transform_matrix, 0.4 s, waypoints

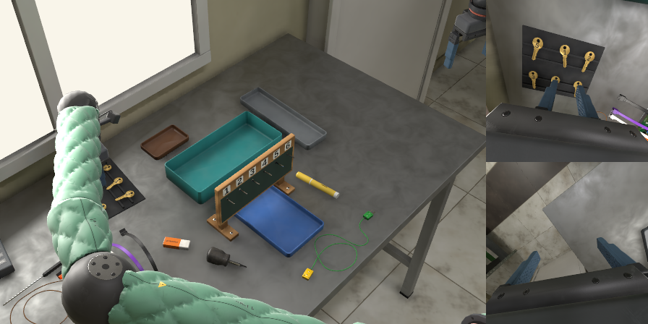R 734 -336 243, 0 0 -100, 0 100 0, 110. L 880 608 81, 0 0 -100, -97 -24 0, 36. Base. Camera -135 668 1093, 64 -28 -71, -41 -91 -1
right matrix: -1.000 0.000 -0.002 0.734 0.000 1.000 -0.001 -0.336 0.002 -0.001 -1.000 0.243; gripper: 0.110
left matrix: 0.244 -0.970 0.003 0.880 -0.970 -0.244 0.004 0.608 -0.003 -0.004 -1.000 0.081; gripper: 0.036
base: 0.000 0.000 0.000

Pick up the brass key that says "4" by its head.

right matrix: -1.000 0.000 -0.001 0.734 0.000 1.000 -0.001 -0.336 0.001 -0.001 -1.000 0.243
left matrix: 0.236 -0.972 0.000 0.844 -0.972 -0.236 0.002 0.611 -0.002 0.000 -1.000 0.044
